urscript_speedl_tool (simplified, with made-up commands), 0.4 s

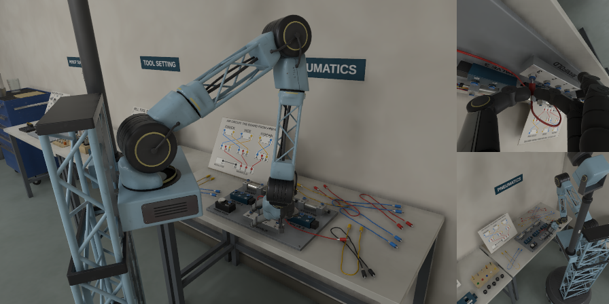R 146 730 1140, 4 76 65, -100 0 7, 5, tips 0 -16 158, 30 95 177, 0 12 161, -30 94 176. Camera 795, -2 37 93, 100 6 0

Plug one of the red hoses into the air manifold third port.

speedl(in_tool([0.012, -0.002, -0.004, 0.00, 0.00, 0.00]), a=5)
rq_move(255)
set_thumb([0.000, 0.009, -0.007])
set_index([0.000, 0.000, 0.000])
set_middle([0.000, -0.013, -0.010])
set_ring([0.000, 0.000, 0.000])
